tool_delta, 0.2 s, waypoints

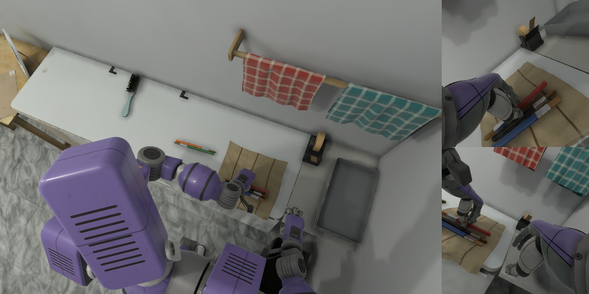R 148 1084 123, -5 95 30, 39 -26 89, 42, tips 15 18 125, 21 75 125, 4 75 125, -13 76 122. L 14 1132 269, 0 100 0, -51 0 -86, 5, tips 16 -36 125, 21 -57 125, 4 -55 126, -12 -51 121. Base. Camera 1965, -8 93 36, 100 8 0

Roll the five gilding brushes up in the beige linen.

R500500500500500500501t500499500m500500500 L503500505500500506495t498488496i500507497m500502499r500503499 B500500500
